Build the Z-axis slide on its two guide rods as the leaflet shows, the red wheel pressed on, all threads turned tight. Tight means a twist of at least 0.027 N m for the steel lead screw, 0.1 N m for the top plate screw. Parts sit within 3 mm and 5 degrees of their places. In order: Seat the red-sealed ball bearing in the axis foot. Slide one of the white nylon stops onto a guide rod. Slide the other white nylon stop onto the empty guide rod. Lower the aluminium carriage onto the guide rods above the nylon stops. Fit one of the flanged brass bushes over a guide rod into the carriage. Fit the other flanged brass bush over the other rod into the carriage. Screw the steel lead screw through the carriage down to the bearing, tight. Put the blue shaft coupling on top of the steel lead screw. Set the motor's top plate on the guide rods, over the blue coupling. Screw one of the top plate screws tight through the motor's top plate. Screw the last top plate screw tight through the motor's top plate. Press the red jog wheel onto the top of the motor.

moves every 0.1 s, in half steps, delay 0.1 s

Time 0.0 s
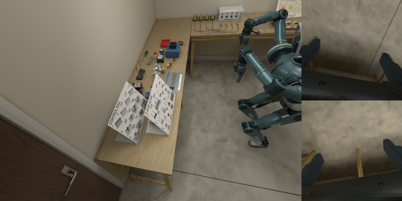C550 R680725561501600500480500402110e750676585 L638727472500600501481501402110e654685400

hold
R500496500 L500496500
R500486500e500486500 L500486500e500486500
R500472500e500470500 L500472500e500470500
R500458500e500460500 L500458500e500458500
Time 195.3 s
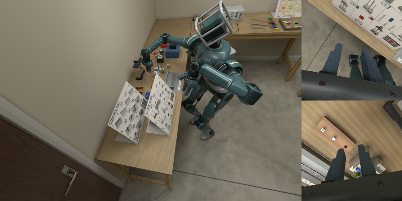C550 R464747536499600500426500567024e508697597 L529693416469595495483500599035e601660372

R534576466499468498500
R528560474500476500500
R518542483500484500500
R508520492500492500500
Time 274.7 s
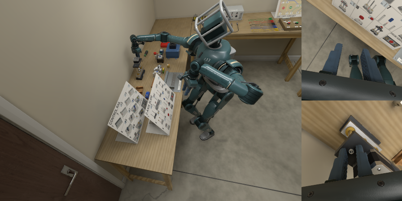C550 R436730581500600496568497427017e508691598 L529693416469595495483500599035e601659372

R500490508501436502500
R499496502499410504500
R500500500499398504500
R500500500501396504500
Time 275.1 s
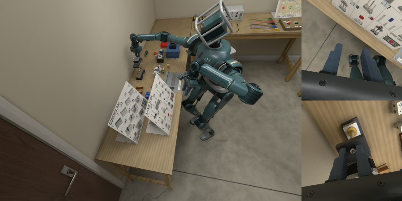C550 R436728582499600496598500479017e508691598 L529693416469595495483500599035e601659372

R500500500501396504500
R500500500501396504500
R500500500501396504500
R500500500501396504500
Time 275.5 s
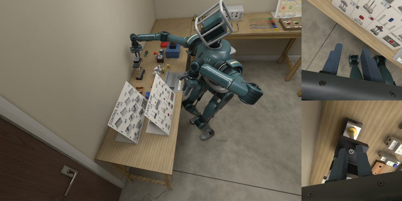C550 R436728582499600496585503553017e508690598 L529693416469595495483500599035e601659372

R500500500501396504500
R500500500501396504500
R500500500499396504500
R500500500499396502500
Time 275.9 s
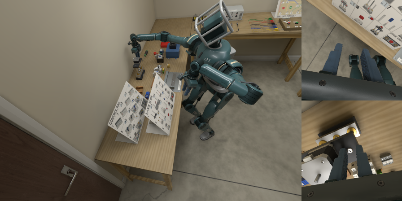C550 R436728582499600496523504597017e508690598 L529693416469595495483500599035e601659372

R500500500501396504500
R500500500501394504500
R501500502501396504500
R500500500501396504500
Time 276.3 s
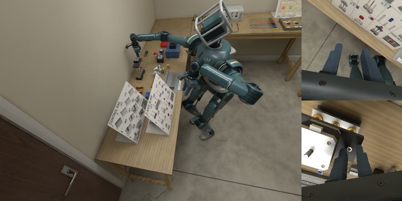C550 R436728582499600496448503585017e508690598 L529693416469595495483500599035e601659372

R500500500501396504500
R500500500501396502500
R500500500499396502500
R499500498499396504500
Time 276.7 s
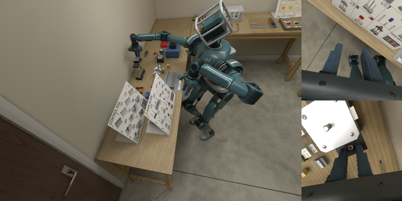C550 R436728582500600496403501524017e508690598 L529693416469595495483500599035e601659372

R500500500499396504500e502494501
R500500500501402504500
R500500500501440502500
R500502500500478500500
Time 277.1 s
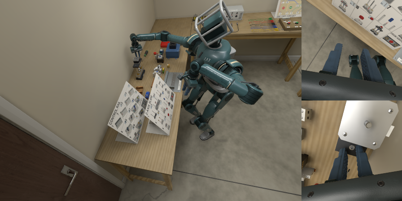C550 R436728582499600496408498461017e508689598 L529693416469595495483500599035e601659372

hold
hold
R498506494
R499512490500502500483
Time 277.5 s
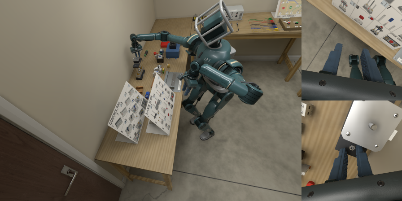C550 R435729582500600496409498459017e508690598 L529693416469595495483500599035e601659372

R500510492
R499504498
hold
R498502501500506500500
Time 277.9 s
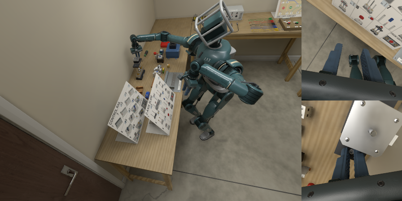C550 R436730581500600496408498460009e508690598 L529693416469595495483500599035e601659372

R498502501500544500500
R498502499499584498500
R498502499499604496500
R500502500499608496500
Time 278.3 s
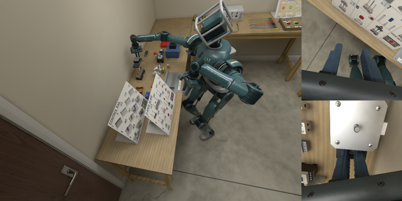C550 R436730581499600496400500510009e508690598 L529693416469595495483500599035e601659372

R500502500501608496500
R500502500499608496500
R499502498499608496500
R499502498499608496500
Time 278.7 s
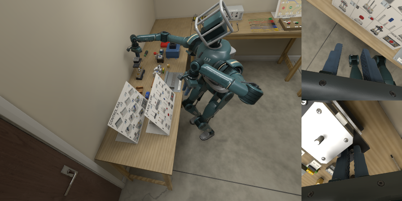C550 R435730581499600496438502579009e508691598 L529693416469595495483500599035e601659372

R499502498498608494500e500494500 Le501500502
R499502498499608496500
R499502498499608496500
R499502498499606496500
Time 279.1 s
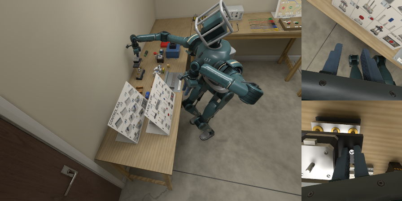C550 R435730581499600497514503599009e508690598 L529693416469595495483500599035e601659372

R499502498499608496500
R499502498499608496500
R499502498499608496500
R499502498499606496500
